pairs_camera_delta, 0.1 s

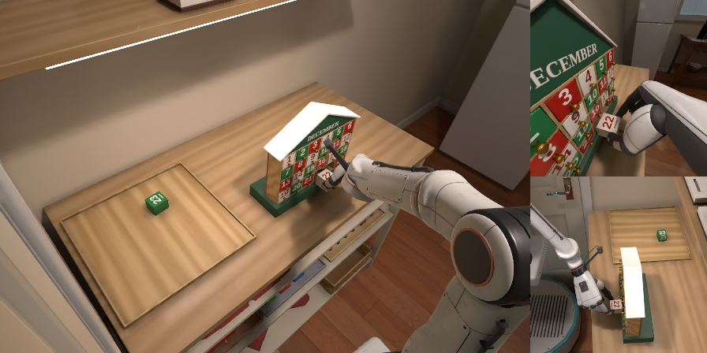R 208 11 1086, -40 31 86, 75 -43 51, 21, tips 21 38 176, 22 97 178, 9 64 89, -15 61 79, -31 59 72. Base. Camera 852, 6 -71 -71

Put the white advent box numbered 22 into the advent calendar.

position x=+0 y=-3 z=+1 rotation rx=+0.5 ry=+0.4 rz=+0.3 grip=-15 thumb thumb_x=+2 thumb_y=+24 thumb_z=-7 index index_x=+3 index_y=-25 index_z=-7 middle middle_x=+0 middle_y=+0 middle_z=+0 ring ring_x=+0 ring_y=+0 ring_z=-1 little little_x=+1 little_y=+0 little_z=+0 | base forward=+0 left=+0 turn_left=+0.0
